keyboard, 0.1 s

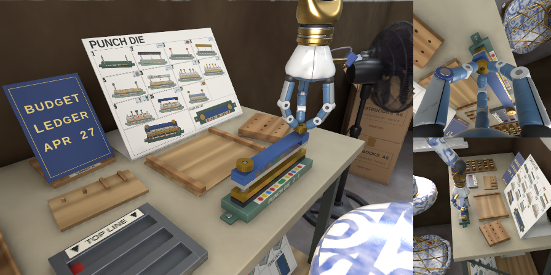R 192 211 501, 0 100 0, -22 0 -97, 18, tips 0 -16 147, 16 9 146, -14 8 147. Base. Camera 1126, -1 44 90, 100 2 0

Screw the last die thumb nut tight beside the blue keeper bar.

> e13 x8 thumb 0 2 0 index -1 -1 0 middle 2 -1 0
